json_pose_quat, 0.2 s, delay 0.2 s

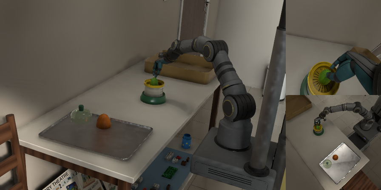R 566 -356 147, 21 23 -95, 73 -69 0, 6, tips 13 26 104, 13 53 104, 6 37 59. Base. Camera -130 1354 782, 38 -85 -38, -90 -43 6
{"arm": {"position": [0.566, -0.356, 0.147], "rotation": [0.064, -0.907, -0.391, -0.142], "gripper": 0.006, "thumb": [0.013, 0.026, 0.104], "index": [0.013, 0.053, 0.104], "middle": [0.006, 0.037, 0.059]}, "base": [0.000, 0.000, 0.000]}

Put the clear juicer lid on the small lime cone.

{"arm": {"position": [0.571, -0.345, 0.150], "rotation": [0.063, -0.907, -0.389, -0.150], "gripper": 0.019, "thumb": [0.013, 0.015, 0.105], "index": [0.013, 0.063, 0.105], "middle": [0.005, 0.037, 0.062]}}
